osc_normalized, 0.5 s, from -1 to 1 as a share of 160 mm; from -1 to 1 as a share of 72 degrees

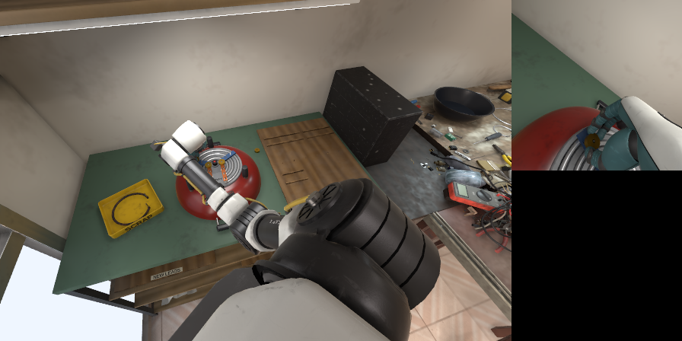R 563 -343 129, 0 1 -100, 82 -57 -1, 16, tips 15 31 124, 24 62 126, 6 63 125, -10 42 57, -22 41 51. Base. Head -51 51. Camera 40 -63 732, 40 -49 -78, -78 -63 0

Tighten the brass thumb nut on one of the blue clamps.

[0.004, 0.000, 0.000, -0.001, 0.001, -0.765, 0.97, 0.000, 0.000, 0.000, 0.000, 0.000, 0.000, 0.000, 0.000, 0.000, -0.001, 0.007, -0.007, 0.000, 0.000, 0.000, 0.000, 0.000, 0.000, 0.000, 0.000]
